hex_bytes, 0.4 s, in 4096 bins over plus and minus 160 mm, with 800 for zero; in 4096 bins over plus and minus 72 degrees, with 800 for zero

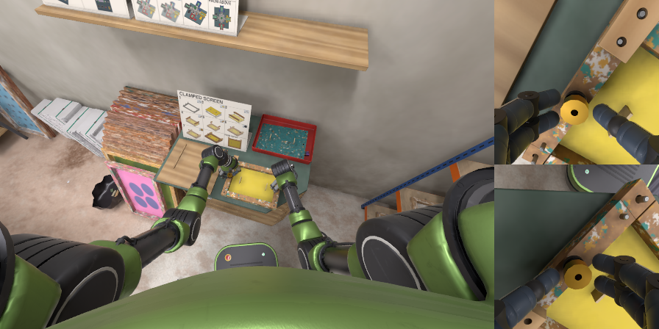R 167 930 362, -16 98 -11, -80 -20 -56, 31, tips 0 -24 145, 12 23 146, -12 24 146. L -95 931 433, -6 100 -3, 98 6 20, 30, tips 0 24 145, 12 -23 146, -12 -23 146. Base. Head -5 62. Camera 986, 0 88 47, 100 0 0

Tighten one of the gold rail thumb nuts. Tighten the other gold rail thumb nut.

7E97F18148078BC449C1C8008008008008008008008008008108018027FD7D4440C29800800800800800800800800800800800800800800
